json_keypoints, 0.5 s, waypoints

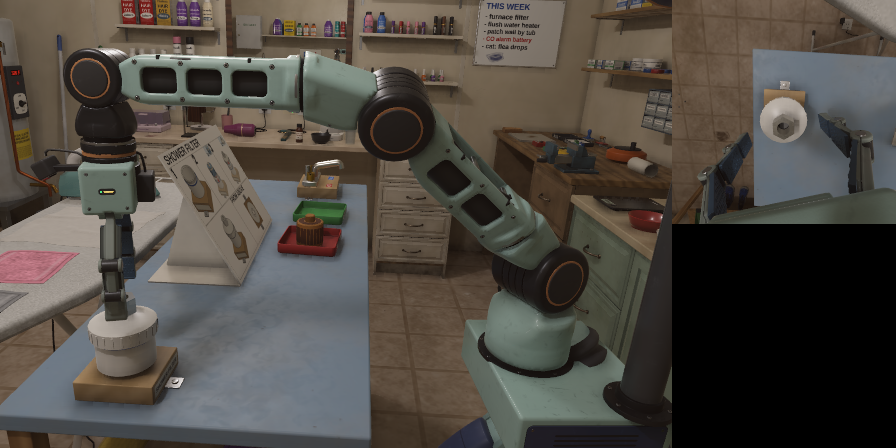R 642 77 1006, 2 0 -100, 23 -97 1, 112. Base. Camera 387 727 1329, -5 -95 -32, -100 4 3
{"arm": {"points": [639.8, 77.7, 1126.2, 627.3, 141.7, 1005.8, 657.1, 12.9, 1006.8]}, "base": [0.0, 0.0, 0.000]}

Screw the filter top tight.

{"arm": {"points": [583.4, 70.9, 1187.7, 590.2, 135.8, 1067.3, 633.5, 11.0, 1075.1]}, "base": [-0.1, -0.1, 0.000]}
